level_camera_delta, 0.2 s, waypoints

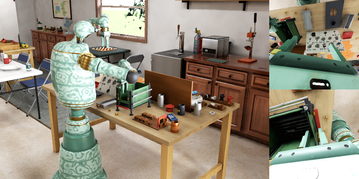R -82 688 2080, 0 100 0, -64 0 -77, 30. L -249 373 2347, 0 100 0, -41 0 91, 110. Base. Camera 872, 0 31 95, 100 0 0

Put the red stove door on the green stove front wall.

R499487499500500500500 L500500500 B500500500
